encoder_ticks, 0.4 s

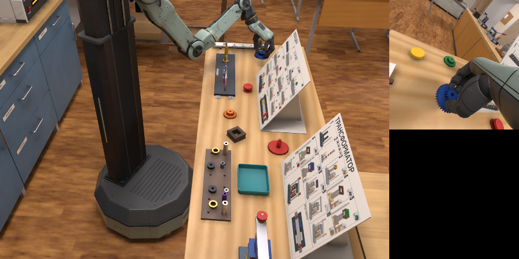R joints -68 29 88 -35 -99 58, 409 532 80, 1 1 -100, 100 -1 1, 26, tips 19 32 148, 31 78 150, 8 78 149, -13 49 73. Torso joints 631. Base. Camera 905 -1143 1053, -35 66 -66, 88 48 2
1272,2379,3047,1651,918,2706,26,19,32,148,31,78,150,8,78,149,-13,49,73,631,0,0,2048

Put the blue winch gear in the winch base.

1262,2280,3292,1708,872,2497,11,21,54,142,29,66,146,7,68,145,-13,51,68,631,0,0,2048
